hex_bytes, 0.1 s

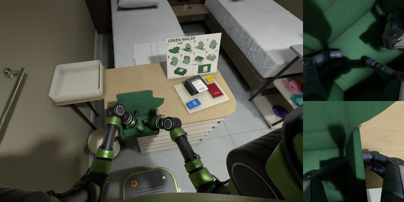R 17 852 396, -9 81 58, 99 0 16, 24, tips 0 -21 128, 12 20 129, -12 20 129. L -103 857 349, 10 96 24, 83 5 -56, 46, tips 0 32 129, 12 -31 130, -12 -31 131. Base. Head -10 58. Camera 864, 0 85 53, 100 0 0

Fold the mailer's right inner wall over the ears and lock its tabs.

8088157F2800800800F1580080D80180080080080080080080080080080080080089B800800800800800800800800800800800800800800
